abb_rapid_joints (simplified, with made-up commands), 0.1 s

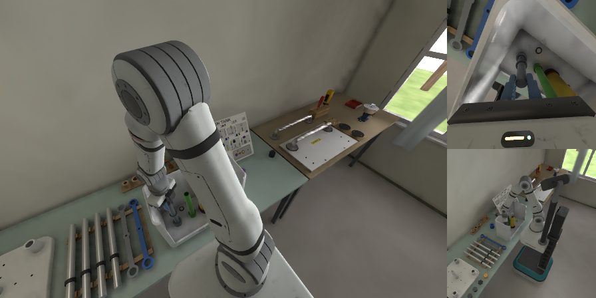R joints -22 19 137 0 24 164, 384 132 206, 0 0 -100, 62 -78 0, 21. Torso joints 534. Base. Head -32 45. Camera -7 107 848, 60 -37 -71, -53 -85 0
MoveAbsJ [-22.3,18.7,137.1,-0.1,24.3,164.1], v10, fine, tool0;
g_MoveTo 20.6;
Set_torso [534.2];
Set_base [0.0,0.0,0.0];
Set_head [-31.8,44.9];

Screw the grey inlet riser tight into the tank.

g_MoveTo 30.6;
Set_head [-31.7,44.9];
